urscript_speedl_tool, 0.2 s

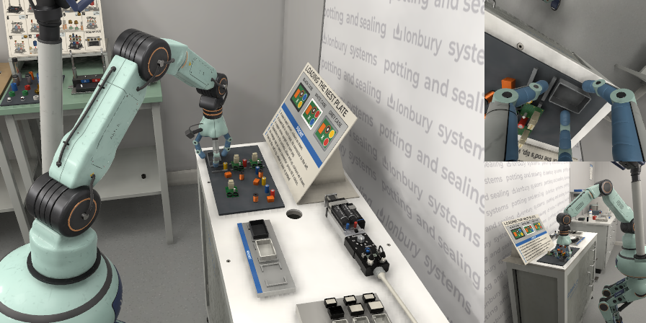R -93 814 1319, -1 100 0, -18 0 98, 61, tips 0 -39 147, 33 19 146, -34 19 147. Base. Camera 845, 0 53 85, 100 0 0

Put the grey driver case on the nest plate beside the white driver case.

speedl(in_tool([-0.002, -0.001, 0.000, 0.00, 0.00, 0.00]), a=5)
rq_move(149)
set_thumb([0.000, 0.015, 0.000])
set_index([-0.010, -0.005, 0.000])
set_middle([0.009, -0.004, 0.000])
set_base([0.000, 0.000, 0.00])
